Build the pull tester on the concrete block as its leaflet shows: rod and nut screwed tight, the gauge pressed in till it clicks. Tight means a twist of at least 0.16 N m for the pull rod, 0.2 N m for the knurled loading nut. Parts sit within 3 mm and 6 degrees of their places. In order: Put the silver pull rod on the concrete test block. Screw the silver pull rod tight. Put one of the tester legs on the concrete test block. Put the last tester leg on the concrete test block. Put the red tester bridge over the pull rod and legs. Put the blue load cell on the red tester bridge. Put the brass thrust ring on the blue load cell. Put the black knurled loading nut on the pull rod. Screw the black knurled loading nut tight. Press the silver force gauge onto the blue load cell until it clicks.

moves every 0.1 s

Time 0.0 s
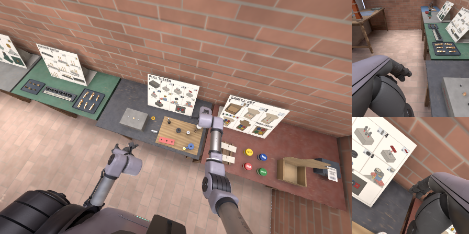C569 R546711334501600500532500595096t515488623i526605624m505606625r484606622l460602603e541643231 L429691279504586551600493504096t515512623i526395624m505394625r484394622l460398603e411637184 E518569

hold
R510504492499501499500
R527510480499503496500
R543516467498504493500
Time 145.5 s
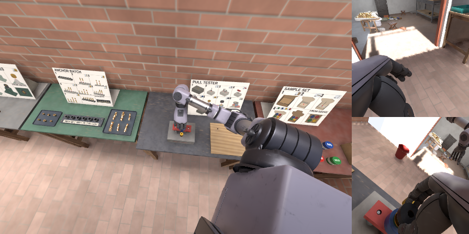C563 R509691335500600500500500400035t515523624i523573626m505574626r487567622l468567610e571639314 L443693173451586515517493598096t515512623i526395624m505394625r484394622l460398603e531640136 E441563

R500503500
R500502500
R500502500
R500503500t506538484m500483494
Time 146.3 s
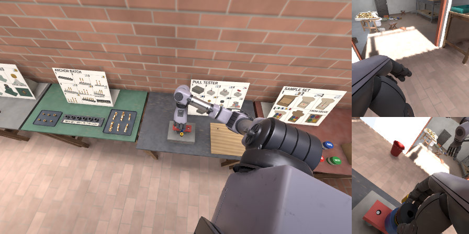C563 R509692335500600499487499401035t517523624i523573625m505574625r487567622l468567610e572639314 L443693173451586515517493598096t515512623i526395624m505394625r484394622l460398603e531640136 E441563

R502501499501546500500
R501501499501556499500
R501501499500561500500
R501501499500561501500
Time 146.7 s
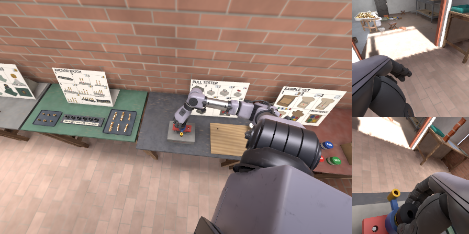C563 R509692335502600500428501430035t517523624i523573625m505574625r487567622l468567610e594626319 L443693173451586515517493598096t515512623i526395624m505394625r484394622l460398603e531640136 E441563

R501501499501559501500
R500501499501556501500t503539484m500484495
R500501498501556500500
R499501498501558500500
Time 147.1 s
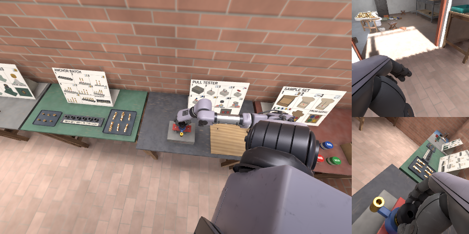C563 R509692334501600499401501514035t515523624i523573625m505574625r487567622l468567610e606625306 L443693173451586515517493598096t515512623i526395624m505394625r484394622l460398603e531640136 E441563

R499501499501559500500
R499501500501561500500
R499501500501562499500
R499501500501562498500
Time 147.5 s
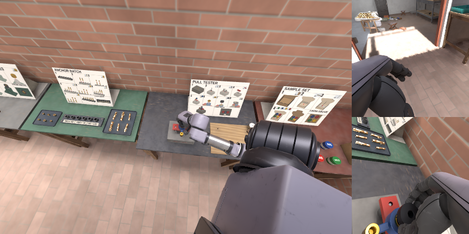C563 R509692334500600499446501584035t515523624i523573625m505574625r487567622l468567610e594644273 L443693173450586515517493598096t515512623i526395624m505394625r484394622l460398603e531640136 E441563

R499501501501561498500
R499501501501562499500
R500501501501561499500
R500501501500562498500
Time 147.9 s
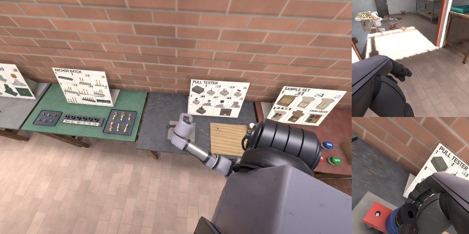C563 R508692335499600500519501598035t515523624i523573625m505574625r487567622l468567610e567653259 L443693173450586515517493598096t515512623i526395624m505394625r484394622l460398603e531640136 E441563

R500501501500554498500
R500501500500545499500
R501500500500529499500
R501500500499513499500
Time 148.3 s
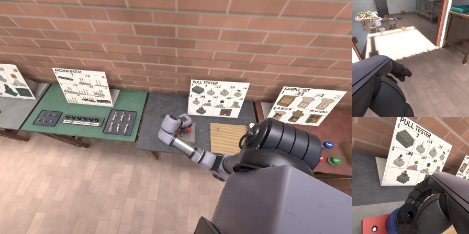C563 R508692335500600500574500567035t515523624i523573625m505574625r487567622l468567610e551655265 L443693174450586515517493598096t515512623i526395624m505394625r484394622l460398603e531640136 E441563

hold
hold
R500499499
R500497500500500500500
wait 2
R501499500
R501500500t505530490i498481495m500487496
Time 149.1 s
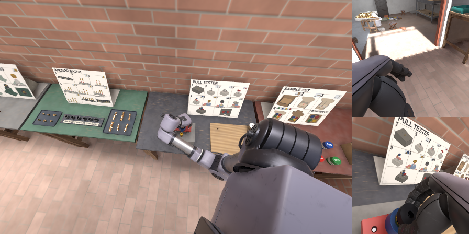C563 R508692335501600500575500566035t515523624i523573625m505574626r487567622l468567610e550655266 L443693173451586515517493598096t515512623i526395624m505394625r484394622l460398603e531640136 E441563

Rt502511498i499493499m500496499
Rt499500500i500501500m500501500
Rt499500500r500501500l500501500
Rt499500500i500501500m500501500r500502500l500502500
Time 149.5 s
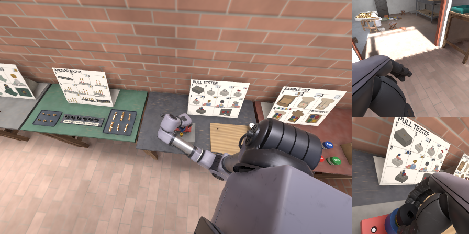C563 R508692335500600500575500566040t515520625i523575626m505576626r487567622l468567610e550655266 L443693173451586515517493598096t515512623i526395624m505394625r484394622l460398603e531640136 E441563

Ri500501500m500501500
Rt500498499i500503500m500503500r500504500l499504500
Rt500494499i501507500m500506500r499508500l498508500
Rt500492500i501506500r499510500l498510500
Rt500496500i500502500m500502500
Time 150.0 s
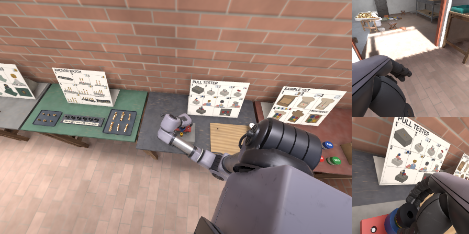C563 R508692335500600499575500566050t515515624i524581626m505581626r487575622l466576610e550655266 L443693173451586515517493598096t515512623i526395624m505394625r484394622l460398603e531640136 E441563

R500500500500498500500i500501500m500501500r500505500l499505500
R500501499500486500500t500497500i500503500m500504500r499506500l499506500
R500501499500470500500i500503500m500503500
R501501498500455500500m500501500
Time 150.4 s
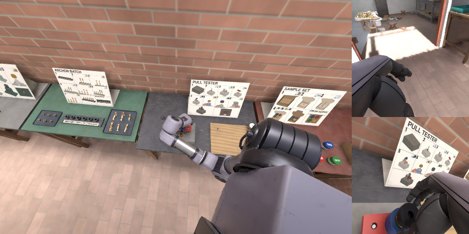C563 R508692335501600499566500575055t515512624i524583626m505583626r486582622l464583610e555655262 L443693174451586515517493598096t515512623i526395624m505394625r484394622l460398603e531640136 E441563

R501500499500445500500
R501500499500441501500
R501499499500439501500
R502499499500440501500
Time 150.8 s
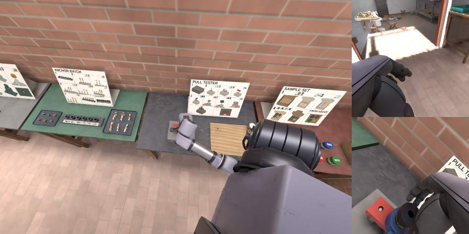C563 R509692334501600499483501599058t515510624i524584626m505583626r486584622l464584610e576651260 L443693173451586515517493598096t515512623i526395624m505394625r484394622l460398603e531640136 E441563

R502499500499439501500
R502499500499439501500
R501499500499440502500
R501500500499441502500
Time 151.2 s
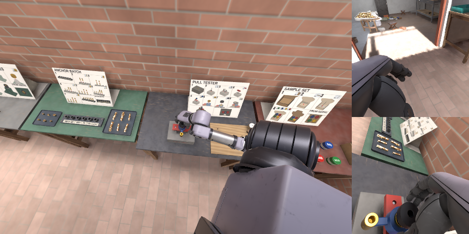C563 R509692334502600500420501560058t515510624i524584626m505583626r486584622l464584610e602638285 L443693174451586515517493598096t515512623i526395624m505394625r484394622l460398603e531640136 E441563

R501499501498441501500
R501499502498442500500
R500499502498443501500
R500499501498444501500
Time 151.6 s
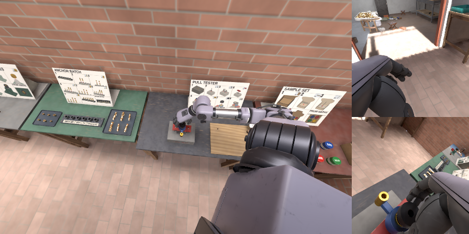C563 R510693335502600501404502473058t515510624i524584626m505583626r486584622l464584610e604621314 L443693174451586515517493598096t515512623i526395624m505394625r484394622l460398603e531640136 E441563

R500499501498441500500t500502500m500499500r500499500
R499498501498439500500t500505500i500496500m500495500r500496500l501497500
R498498500498439500500i500495500r500495500
R499499500498445500500l501497500
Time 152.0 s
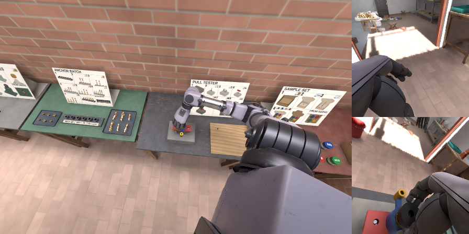C563 R510692335500600501457500410051t515514624i524581626m505580626r486581622l465582610e585632317 L443693173450586515517493598096t515512623i526395624m505394625r484394622l460398603e531640136 E441563

R499499500499455499500t501505500m500498499r500495500l501495500
R500499500499471499500t500499500r500498500l501497500
Rt500502500i500496500m500496500r500497500l500499500
R500500501500497499500t500504500i500495500m500495500r500495500l500498500
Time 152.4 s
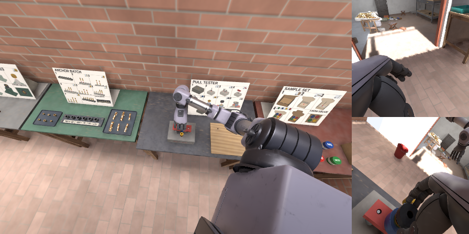C563 R509692335499600499499499400047t515516624i523579626m505577625r487577622l465578610e571640314 L443693173450586515517493598096t515512623i526395624m505394625r484394622l460398603e531640136 E441563

Rt500504500i499495500r500494500l501497500
R500500500t500504500i500495500m500500499
Ri500498500m500499500l501497500
Rt501518496i499490498m500495499r500497500l501494500
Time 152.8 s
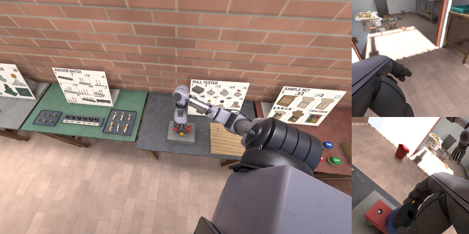C563 R509692335500600499500499400040t515519624i523574626m505575625r487571622l466575610e570640314 L443693173451586515517493598096t515512623i526395624m505394625r484394622l460398603e531640136 E441563

Rt503532490i499483495m500490497
Ri499483495m500490497
Rt502521495i499487497m500492498
R500500500500510500500t502518496i499489498
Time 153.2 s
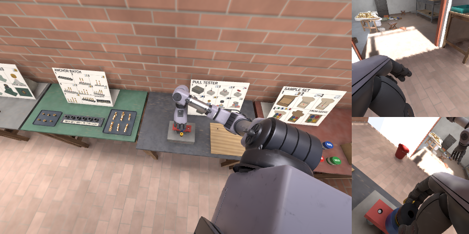C563 R509692335500600499500499400036t515522624i523573625m505575625r487569622l467570610e570640314 L443693173451586515517493598096t515512623i526395624m505394625r484394622l460398603e531640136 E441563

R500500500500525500500t502517496m500493499
R501500500501541500500t502516496i499490498m500494499
R501500499501552500500t502515497i499490498
R501500499500559500500t502516496m500493498
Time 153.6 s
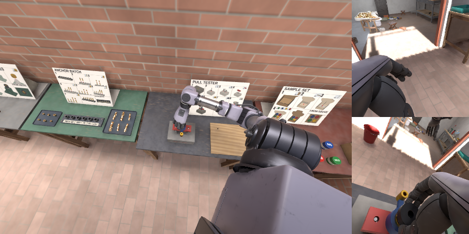C563 R510692335501600500451501413037t515522624i523574625m505575625r487569622l467570610e586631318 L443693173451586515517493598096t515512623i526395624m505394625r484394622l460398603e531640136 E441563

R500501499500562500500t502517496i499489498
R500501500501559501500t503517496
R500500499501557501500t503518496i499488498
R500500499501557501500t502519495i499487497m500492498
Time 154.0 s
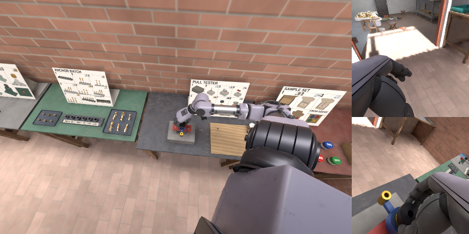C563 R509692334502600499402501479037t515522624i523574625m505575625r487569622l467570610e604621314 L443693173451586515517493598096t515512623i526395624m505394625r484394622l460398603e531640136 E441563

R499500499501557501500
R499500499502559500500
R499500500501561499500
R499500500501561499500
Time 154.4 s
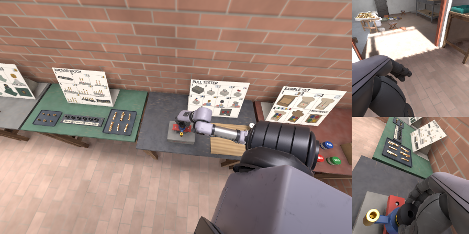C563 R509692334500600498418501558036t515522624i523573625m505575625r487569622l467570610e601639284 L443693173451586515517493598096t515512623i526395624m505394625r484394622l460398603e531640136 E441563

R499500501502561499500
R499500500502562499500
R499500501501561498500
R499500501500562498500
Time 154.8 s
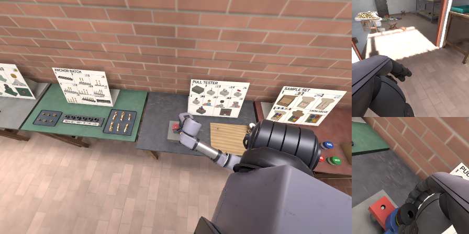C563 R508693334499600499491501600037t515522624i523573625m505574625r487569622l467570610e575652260 L443693173450586515517493598096t515512623i526395624m505394625r484394622l460398603e531640136 E441563

R500500501500561498500
R500500500501556499500t503521495
R500500500501549498500
R500500500500534498500t501512498i499493499m500496499
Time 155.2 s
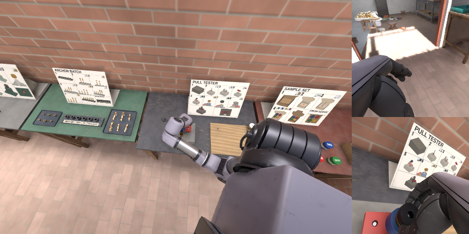C563 R508693335499600500564500577036t515522624i523573625m505574625r487569622l467570610e554655263 L443693173450586515517493598096t515512623i526395624m505394625r484394622l460398603e531640136 E441563

R500499500500518499500t500501500i500499500m500499500
Rt500499500i500501500m500501500r500501500l500501500
hold
Rt500499500i500501500m500501500r500502500l500502500
Rr500502500l500502500
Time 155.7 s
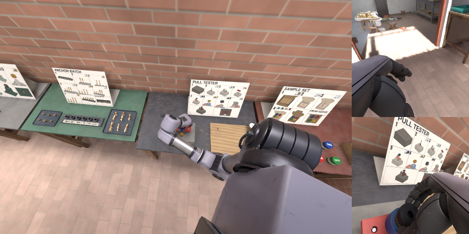C563 R508692335500600500575500566040t515520624i523575625m505576625r487569622l467570610e551655265 L443693173451586515517493598096t515512623i526395624m505394625r484394622l460398603e531640136 E441563

Rt500496500i500503500m500503500r500504500l499504500
Ri500503500
Rt500498500
Rt500498500m500500499r500504500l499504500
Rm500499500r500505500l499505500
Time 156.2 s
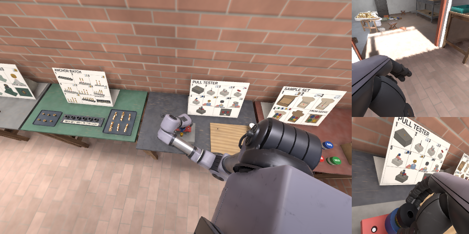C563 R508692335500600500575500566047t515516624i523578625m505579625r487575622l466576610e550655265 L443693173451586515517493598096t515512623i526395624m505394625r484394622l460398603e531640136 E441563

hold
hold
R500500500499486500500t501497500i500503500m500503500r500504500l499503500
R500501500499470500500t501495500i500505500m500505500r499505500l499505500
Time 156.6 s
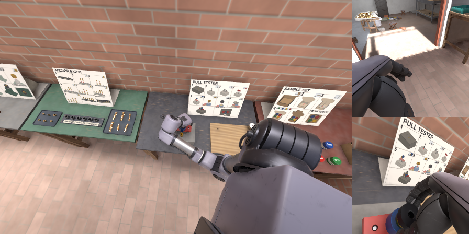C563 R508692335500600499566500575050t515514624i523580625m505580625r486580622l465581610e552655264 L443693174451586515517493598096t515512623i526395624m505394625r484394622l460398603e531640136 E441563

R502501498500454500500m500505500
R502501498500444500500t500497500
R502500499500439500500
R501499500500439501500
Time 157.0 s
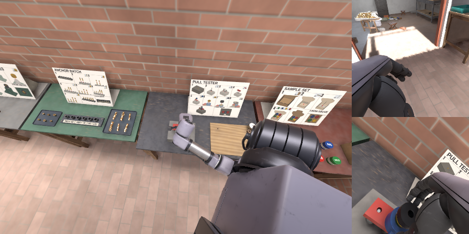C563 R509693334502600499506501600057t515510624i524583625m505583625r486583622l464584610e570653259 L443693173451586515517493598096t515512623i526395624m505394625r484394622l460398603e531640136 E441563

R501499499500439501500
R502499499500438501500
R502499500499437501500
R502499500499439502500
